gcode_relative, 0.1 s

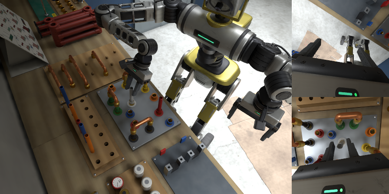R 405 -139 923, 41 -4 -91, -11 -99 0, 36. L 320 310 1043, 0 0 -100, 0 -100 0, 110. Base. Camera 827 283 1682, -46 -37 -81, -66 75 4

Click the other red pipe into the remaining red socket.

T1 G91 G1 X0.6 Y-0.8 Z14.6
